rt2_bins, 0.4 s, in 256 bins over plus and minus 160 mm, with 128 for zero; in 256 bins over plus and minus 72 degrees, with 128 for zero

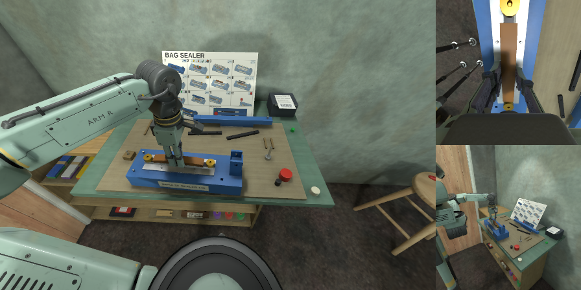R 571 108 114, 0 1 -100, 99 -14 0, 26. Base. Camera 236 -3 519, 69 -2 -73, -4 -100 0

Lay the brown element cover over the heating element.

0 128 128 121 128 128 128 204 128 128 128
